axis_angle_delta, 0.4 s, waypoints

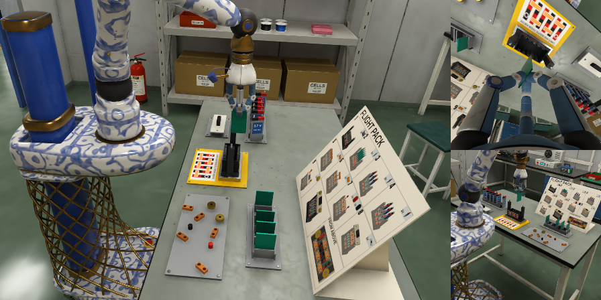R 447 -36 213, 2 -2 -100, 3 100 -2, 0, tips 0 -8 147, 5 5 146, -6 5 146. Base. Camera 440 -977 658, -3 85 -53, 100 6 4

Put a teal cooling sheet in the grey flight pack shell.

position: -1.4 4.5 -5.4; rotation: 0.93 0.35 0.09 0.5; gripper: 0.8; thumb: 0.0 1.6 -1.0; index: -1.8 -1.1 -1.4; middle: 1.8 -1.1 -1.4
base: 0.0 0.0 0.0
